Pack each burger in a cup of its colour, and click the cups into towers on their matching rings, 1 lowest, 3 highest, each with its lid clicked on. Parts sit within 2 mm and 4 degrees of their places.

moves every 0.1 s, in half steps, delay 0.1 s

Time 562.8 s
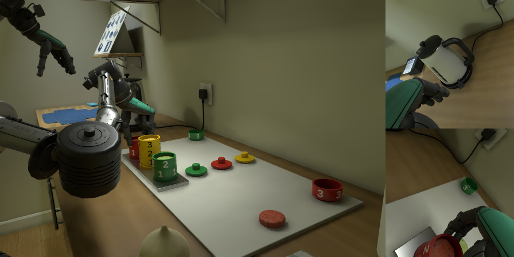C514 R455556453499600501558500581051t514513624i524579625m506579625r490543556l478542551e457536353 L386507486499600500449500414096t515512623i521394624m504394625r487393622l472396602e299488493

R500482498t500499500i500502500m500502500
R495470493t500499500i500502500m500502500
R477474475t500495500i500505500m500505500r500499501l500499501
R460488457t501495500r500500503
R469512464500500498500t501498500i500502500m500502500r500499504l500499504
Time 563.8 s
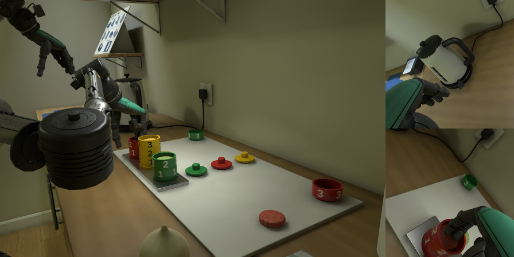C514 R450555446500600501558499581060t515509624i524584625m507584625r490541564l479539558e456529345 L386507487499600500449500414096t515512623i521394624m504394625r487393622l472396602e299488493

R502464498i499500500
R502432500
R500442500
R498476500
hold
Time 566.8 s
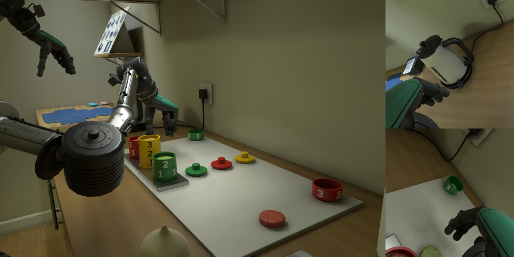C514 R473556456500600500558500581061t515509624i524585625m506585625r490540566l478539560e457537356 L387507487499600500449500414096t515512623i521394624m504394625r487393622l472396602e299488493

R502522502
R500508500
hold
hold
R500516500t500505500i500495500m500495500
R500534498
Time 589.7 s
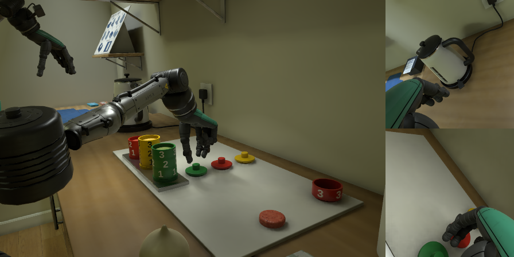C514 R497559422500600500558500581036t515522625i524572626m506573626r490540566l478539560e447524327 L386507486499600500449500414096t515512623i521394624m504394625r487393622l472396602e299488493

R500512500t500504500i500496500m500497500
R500526500t500507500i500494500m500494500
R500532498i500494500
R500528498t500506500i500494500m500494500
R500516500t500505500i500494500m500494500
R500506500t500505500i500493500m500494500
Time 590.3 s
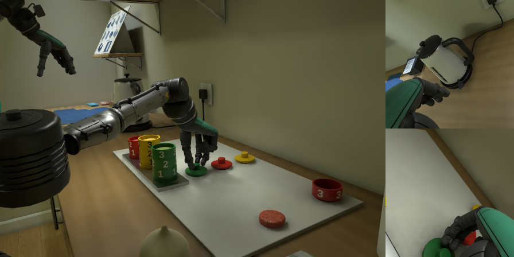C514 R498565422500600500558500581022t515529625i524565626m506566626r490540566l478539560e447525327 L387507486499600500449500414096t515512623i521394624m504394625r487393622l472396602e299488493

Ri500493500m500494500
Rt500500499i499492499m500494499
Ri499492499m500499499
Rt501508498i499496499m500497499
Rt502518495i499494497m500495497r500500498l501501498
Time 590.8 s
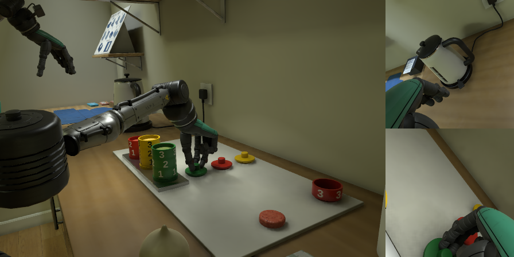C514 R498565422500600500558500581014t515529625i524558626m506559626r490540566l478539560e447525327 L386507487499600500449500414096t515512623i521394624m504394625r487393622l472396602e299488493

R500498498t502525492i498491496m499491496r500500497
R500482500t502525491i497489495m499490495r500500497l501500497
R500460500t502523492i497488496r500500497l501500497
R500436500r500500497
R498420500r500500497l500500498
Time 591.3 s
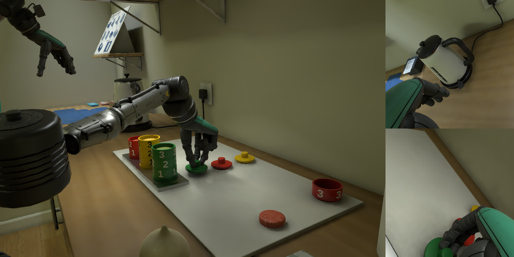C514 R498562422500600500558500581011t514533624i524558626m506559625r490540563l479539556e447525327 L387507486499600500449500414096t515512623i521394624m504394625r487393622l472396602e299488493

R498408500500502500500i498488495r500500497l500500498
R492406497500506500500
R467422482500516500500r500501497l500501498
R443446467500524500500e485512478
R430470457500528500500
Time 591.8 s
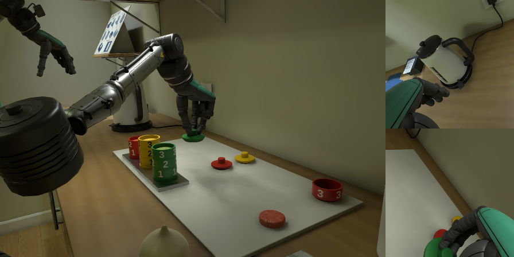C514 R495541421500600500562500579011t514533624i525558626m506559625r490540559l479540553e449523329 L387507487499600500449500414096t515512623i521394624m504394625r487393622l472396602e299488493

R430488459498526500500t503523492r500501499l500501499
R441498467498522500500
R456500475500516502500
R476500487500508502500r499501499l500501499
R491500495
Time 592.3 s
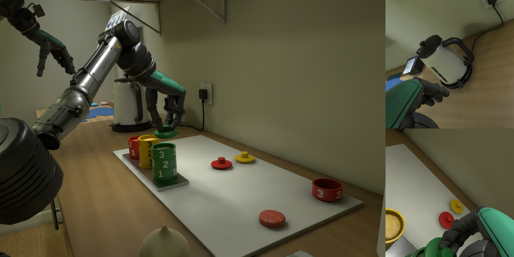C514 R479537412501600500577499564011t514533624i525558626m506559625r490541557l478541552e443529323 L386507486499600500449500414096t515512623i521394624m504394625r487393622l472396602e299488493

hold
hold
R500516500
R498532500500500498500
R498534498
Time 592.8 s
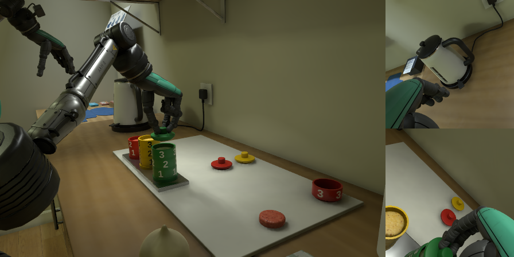C514 R478539411500600500577500563011t514533624i525558626m506559625r490542556l478542551e443529322 L386507486499600500449500414096t515512623i521394624m504394625r487393622l472396602e299488493

R500528500
R500526500
R500530500
R498530498
R500538500
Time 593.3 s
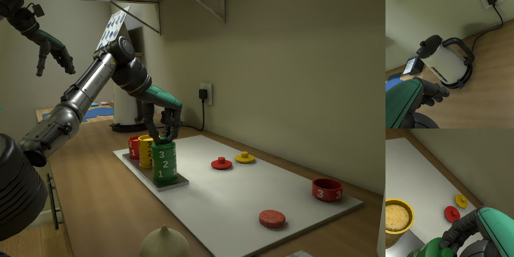C514 R478545411502600501577498563010t514533624i525558626m506559625r490542556l478542551e440532320 L386507486500600500449500414096t515512623i521394624m504394625r487393622l472396602e299488493

R502538500
R502536500
R502526500
R502512500
R502504500
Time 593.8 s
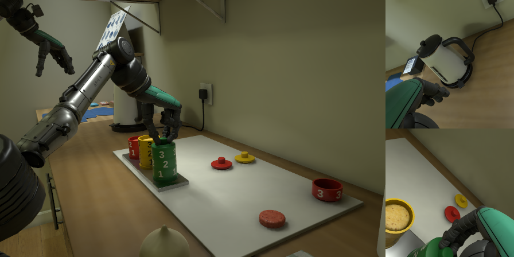C514 R478545411502600501577498563010t514533624i524558626m506559625r490542556l478542551e440532320 L386507486500600500449500414096t515512623i521394624m504394625r487393622l472396602e299488493

R500496500
R500494500
Re499492496
hold
hold
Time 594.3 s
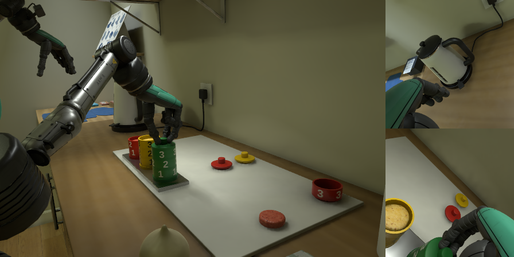C514 R478544411501600500577500563011t515533624i525558626m506559625r490542556l478542551e441532321 L387507486499600500449500414096t515512623i521394624m504394625r487393622l472396602e299488493

R500498500t502517494i498491497m500492497r500501500
R500500500t501506498i499497499m500497499
Rt500499500i500501500m500501500r500499500
R502498498t500499500i500501500m500501500r500499500
R516498484500504500500t500499500i500502500m500502500
R534498469500510500500t500498500i500502500m500502500
R556500450500518500500t500495500i500506500m500506500r500500501l500499501
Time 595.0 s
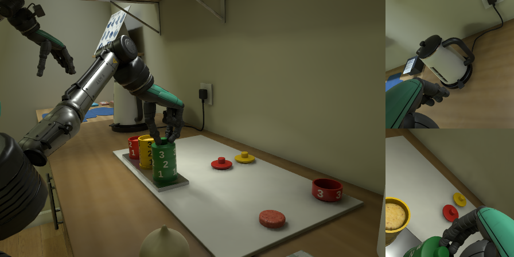C514 R480544410501600500579499562016t515530625i525561626m506561625r490542556l478542551e440532320 L386507487499600500449500414096t515512623i521394624m504394625r487393622l472396602e299488493

R569500439500522502500t500491500i499512500m500511500r500498503l501497503
R580500429500524502500t500487500i499515500m500515500r500499506l500499503e486506488
R585500424500526500500t500484500i499516500m500517500r500499504l501499505
R587502422498528500500t500487500i500513500m500513500r500500503l501499504
R587500422498530500500r500500502l500500503
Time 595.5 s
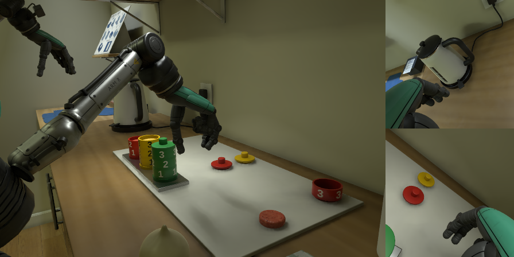C514 R499544392500600500589500545052t515514625i524580626m506581626r490540561l478540556e437534317 L386507486499600500449500414096t515512623i521394624m504394625r487393622l472396602e299488493

R587502422498530500500r500500502l500500502
R587506422500528498500r500500502l500500502e504492501
R587516424500528498500r500500502e506486501
R584526429500528498500r500500502
R571544438498526498500
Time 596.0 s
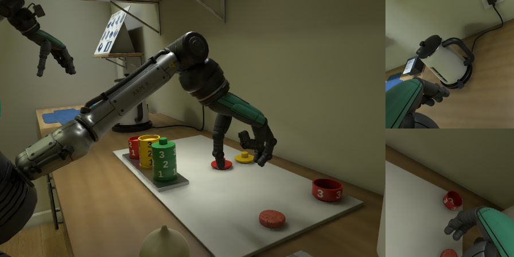C514 R521546372499600501598501521062t515508625i524585626m506585625r490540565l478539559e437533318 L386507486499600500449500414096t515512623i521394624m504394625r487393622l472396602e299488493

R556558452498524498500r500500501
R535558471498520498500
R516550486500514498500
R503530496
R500512500500502498500
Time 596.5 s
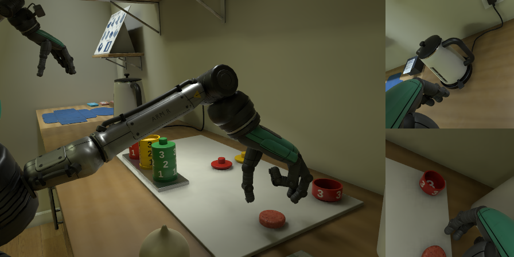C514 R531559363499600500600501504062t515508625i524585626m506585625r490540566l478539559e438533318 L387507486499600500449500414096t515512623i521394624m504394625r487393622l472396602e299488493

R498500502
hold
R500502500t500501500m500497500
R500516500t500504500i499497500m500495500
R502532498m500495500
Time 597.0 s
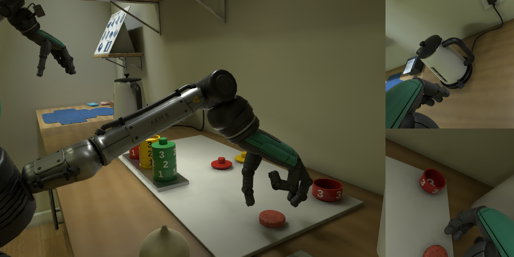C514 R531560363500600500600500504061t515509625i524585626m506583626r490540566l478539559e437534318 L386507486499600500449500414096t515512623i521394624m504394625r487393622l472396602e299488493

R501538496t500504500m500495500
R501536496t500504500i500497500m500495500e493498493
R500522498i500496500m500495500e495498495
Rt500504500m500495500
Rt500504500i500494500m500495500
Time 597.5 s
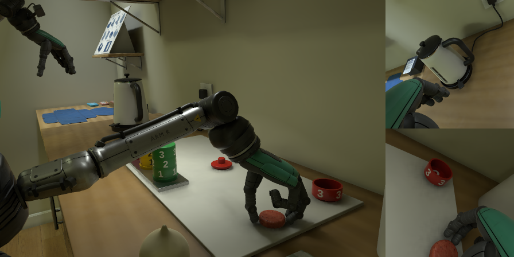C514 R532568362500600500600500504048t515515625i523580626m506575626r490540566l478539559e436534317 L387507486499600500449500414096t515512623i521394624m504394625r487393622l472396602e299488493

Rt500504500i500493500m500494500
Rt500500499i500493500m500499500
Ri500493499
Rt500502499i500497499m500498499
Rt501508500i500497499m500496499r500500499l501500499
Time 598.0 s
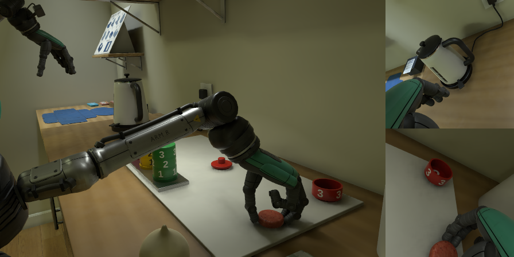C514 R532568362500600500600500504042t515515624i524571626m506572626r490540566l478539559e436535317 L387507486499600500449500414096t515512623i521394624m504394625r487393622l472396602e299488493

Rt501507500r500500497l501500498
R500496500l501500497
R502480502r500500497
R509462505r500501498l500501498
R527454519
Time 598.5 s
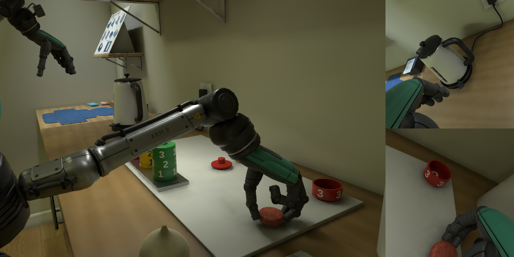C514 R532566363500600500600500504039t515517624i524571625m506571625r490540562l479540556e436534317 L387507486499600500449500414096t515512623i521394624m504394625r487393622l472396602e299488493

R547456532
R566468546
R577482552
R580494554t500506499i500496499m500497499r500501499l500500499
R579498552t500507499m500496499r500501498
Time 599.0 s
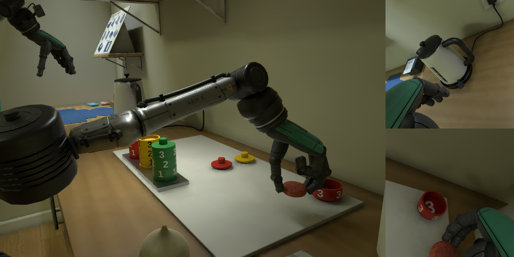C514 R547558373499600500600501504038t515517624i524571625m506570625r490541561l479540555e448524328 L387507486499600500449500414096t515512623i521394624m504394625r487393622l472396602e299488493

R575498549
R568496546500502498500i499497500
R555498537r500500499l500500499
R542498527
R524498513499500496500
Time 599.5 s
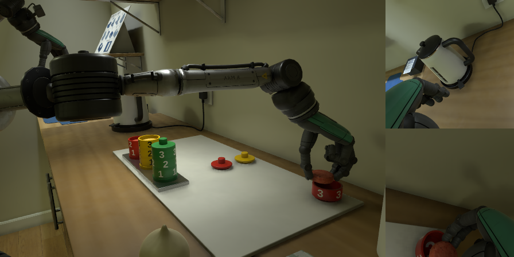C514 R563558384499600500600501503037t515518624i523570626m506569625r490541559l478541554e459509353 L387507487499600500449500414096t515512623i521394624m504394625r487393622l472396602e299488493

hold
hold
hold
R502512502
R507522505e503504520
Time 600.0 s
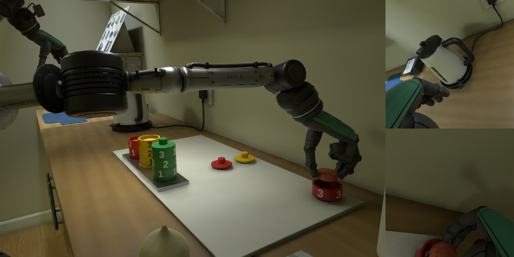C514 R566558385500600500600500503036t515518624i523570626m506569625r490541559l478541553e460508359 L386507486499600500449500414096t515512623i521394624m504394625r487393622l472396602e299488493

R504520503e504500518
R502506502
hold
hold
Rt499494500i500502500m500502500
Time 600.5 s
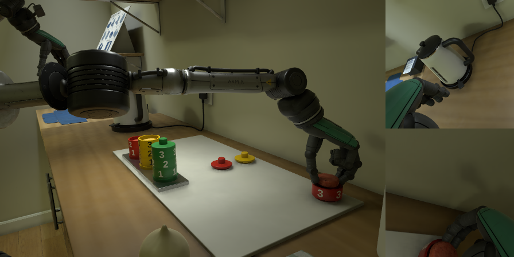C514 R566561385500600500600500503036t515519624i523570626m506569625r490541559l478541553e460508361 L387507486499600500449500414096t515512623i521394624m504394625r487393622l472396602e299488493

Ri500503501
Ri499503501m501503501
Rt499494500i499503501m500503501
Ri499503500m499503500
Rt499496500m499502500
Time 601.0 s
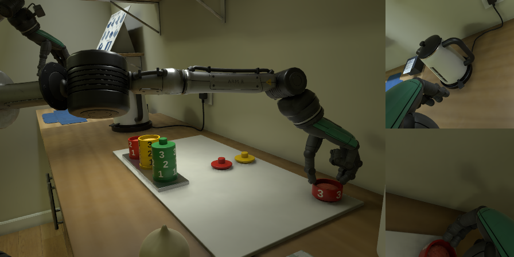C514 R566561385500600500600500503047t514511624i522574627m506573626r490541559l478541553e460508361 L386507486499600500449500414096t515512623i521394624m504394625r487393622l472396602e299488493

Ri499502500m499502500
Rt499498500i499503500m499502500
Rm499502500
Rt499498500i499502500m499502500
Ri499502500m499502500
Ri500502500m500502500
Rt502503500i503505499m502507499r500497504l501498504
R498502498t502501500i503506499m502508499
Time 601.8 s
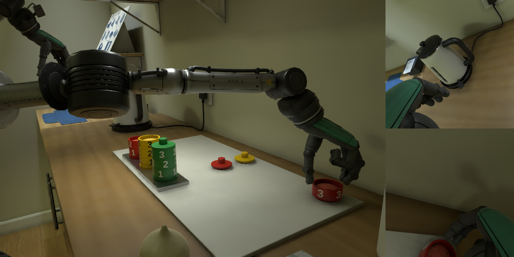C514 R566561385500600500600500503058t513507624i521580626m504578626r490541559l478540554e460508361 L387507486499600500449500414096t515512623i521394624m504394625r487393622l472396602e299488493

R494506497t502501500i502505499l501498503
R494516497r500500502l500500502
R498524496
R500518498
R500506500r500501501l500500501
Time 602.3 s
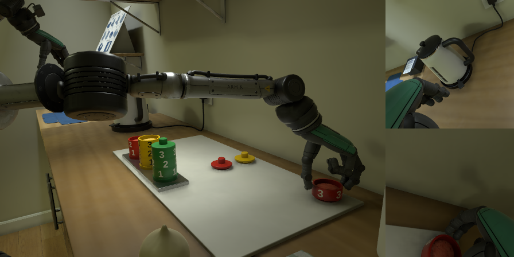C514 R565565385500600500600500503063t515508624i523586625m506585625r490539564l479539558e460509359 L386507486499600500449500414096t515512623i521394624m504394625r487393622l472396602e299488493

Rr500501501
Rr500501501
Rt500503500i500497500m500497500r500501501
Rt500506500i500495500m500495500
Ri500495500
Rt500505500i500495500m500495500
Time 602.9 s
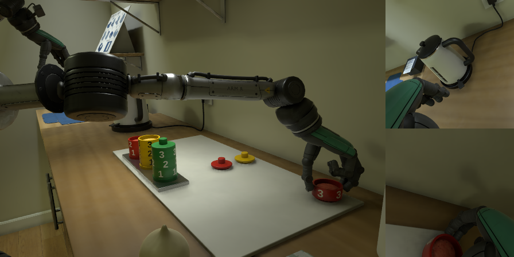C514 R565565385500600500600500503056t515512624i523582625m506582625r490540566l478538559e460509359 L387507486499600500449500414096t515512623i521394624m504394625r487393622l472396602e299488493

Rt500499500i501500500m500496500
Rt501507500i500497500m500497500
Rt502526496i499488499m500490498r500500498l501501498
Rt504542488i498480496m500483495r500500497
R500496500t504544485i498477495m500479493l501501497
R500478500t504545484i498474494m500477492r500500497
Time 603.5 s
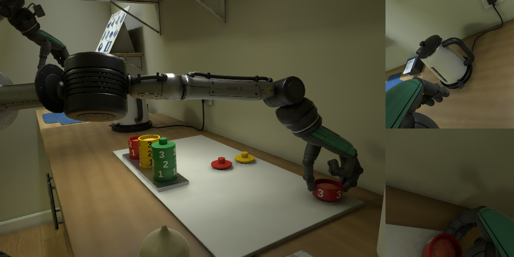C514 R565565385500600500600500503050t515515624i524580625m506580625r490540564l479539557e460509359 L387507486499600500449500414096t515512623i521394624m504394625r487393622l472396602e299488493

R496454502500498500500r500500497l500500498
R487430508500494500500m499477493r500500497l500500498
R474418514500492500500r500500497l500500498
R451422527500490502500
R430434539500488502500r500501497l500501498
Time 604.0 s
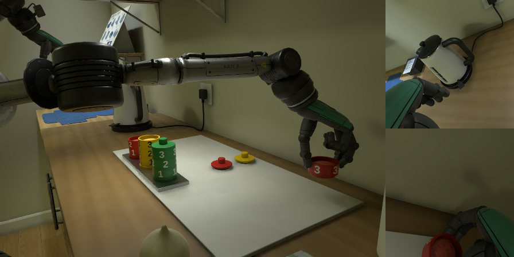C514 R562551387500600500600500507049t515515624i525580625m506579625r491540559l479540554e459505355 L387507487499600500449500414096t515512623i521394624m504394625r487393622l472396602e299488493

R416450549500488502500
R408464554500488500500
R403476557500488500500r499501499l500501499
R401486559500488502500
R401494559500488502500
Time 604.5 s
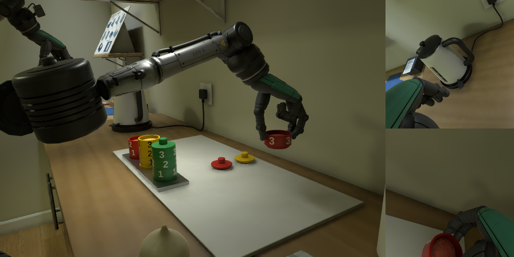C514 R540540400501600500598499518049t515515624i525580625m506579625r490542557l478541552e455510340 L387507486499600500449499414096t515512623i521394624m504394625r487393622l472396602e299488493

R401498559500488502500t505544484r500501499
R401500559500488502500
R401500557500486502500
R401502557500486502500
R401502557500488502500
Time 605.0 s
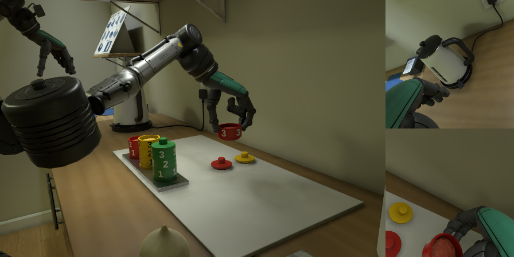C514 R516539415502600500596499528049t515515624i525580625m506579625r490542556l478542551e453517336 L387507486499600500449500414096t515512623i521394624m504394625r487393622l472396602e299488493

R401502559499488504500
R401500559501488504500
R401500559500486502500
R403500557500488502500
R403500557500488502500
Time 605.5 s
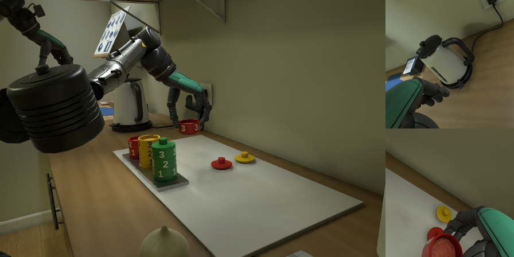C514 R491539431501600500592499539049t515515624i525580625m506579625r490542556l478542551e454513338 L387507486499600500449500414096t515512623i521394624m504394625r487393622l472396602e299488493

R403500557500488502500
R403500557500488500500e505446540
R405498557500488500500e504446546
R410500554500488502500
R419502547500488502500
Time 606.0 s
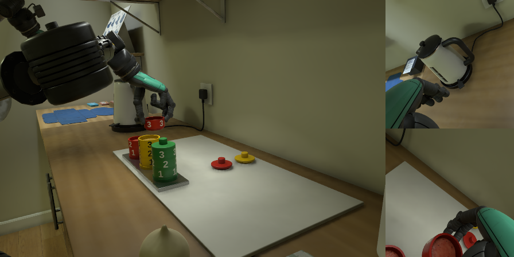C514 R466539446501600500588500548049t515515624i525580625m506579625r490542556l478542551e456499347 L386507486499600500449500414096t515512623i521394624m504394625r487393622l472396602e299488493

R438510534
R461516523502494500500
R481514512
R494506503
hold
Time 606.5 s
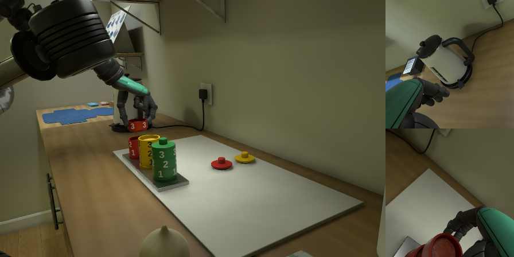C514 R455542453500600500585500553049t515515624i525580625m506579625r490542556l478542551e455491356 L386507487499600500449500414096t515512623i521394624m504394625r487393622l472396602e299488493

hold
R498514498500500502500
R498530498
R498536498t506544484i496474494
R498530498
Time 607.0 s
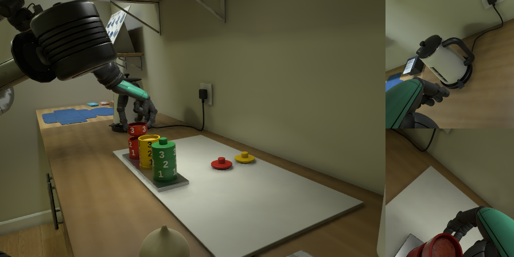C514 R454546452500600500585500553049t515515624i525580625m506579625r490543556l478542551e456492356 L386507486499600500449500414096t515512623i521394624m504394625r487393622l472396602e299488493

R500528498
R500528500
R500530500
R500536500
R500538498t503545484i499475495
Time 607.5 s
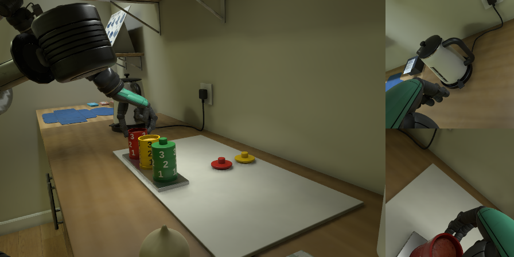C514 R454550452500600502585499553049t516515624i523580625m505578624r490543556l478542551e456493356 L386506486500600500449500414096t515512623i521394624m504394625r487393622l472396602e299488493

R500534498
R500520498
R500506498
R500500498
R498494498
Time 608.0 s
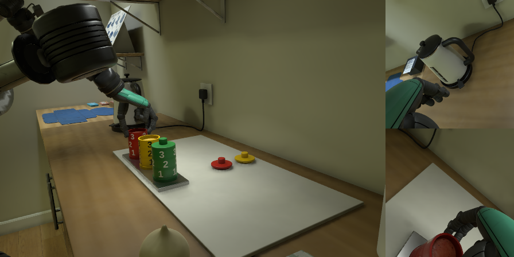C514 R454550452500600501585500552049t516515624i524580625m506578625r490543556l478542551e456493356 L386507486499600500449500414096t515512623i521394624m504394625r487393622l472396602e299488493

R498494498
R498494500
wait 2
R500498500t502535491i498481497m500483496
Rt501512499i499494500m500494499
Rt500499500i500501500m500501500
R500496500i500501500m500501500
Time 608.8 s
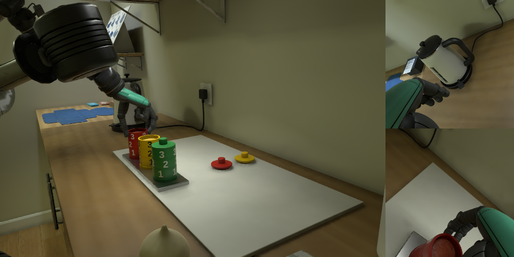C514 R455550452500600500585500552050t516514624i524580626m506579625r490543556l478542551e456492356 L387507486499600500449500414096t515512623i521394624m504394625r487393622l472396602e299488493

R498482498t500499500i500502500m500502500
R491470495t500499500i500502500m500502500
R470474486t500495500i500505500m500505500r500499501l500499501
R453488476m500505500r500497503l500499504
R461510481t499498500i500502500m500502500r500498506l500499503
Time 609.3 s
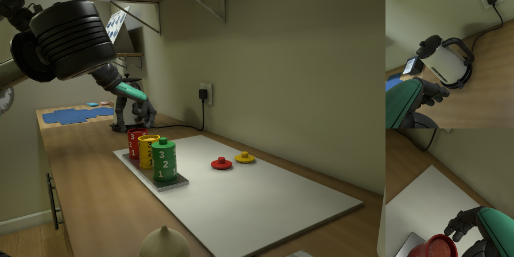C514 R452546451500600500585500553058t516511624i524584626m506583625r490542556l478541551e456491355 L387507486499600500449500414096t515512623i521394624m504394625r487393622l472396602e299488493

R483528490i500498500m500499500l501498503
R495526495t499502500r500500503l501498503
R499510494r500500502l501499503
R499504494t500501500i499499500m501499500r500500502
R499496496498500500500r500500502l500500502
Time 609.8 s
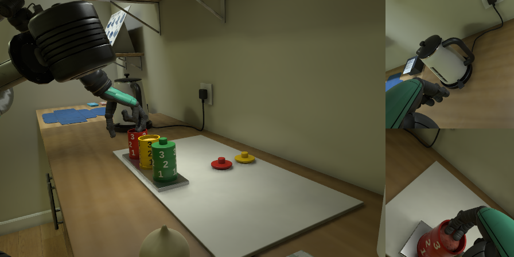C514 R447549448500600501585500553061t515509624i524585626m506584625r490540563l479539557e456492354 L386507487499600500449500414096t515512623i521394624m504394625r487393622l472396602e299488493

R500464498i499498500r500500502e498496498
R500432500r500500502e495490495
R500442500i500499500l500501501
Ri500501500
hold
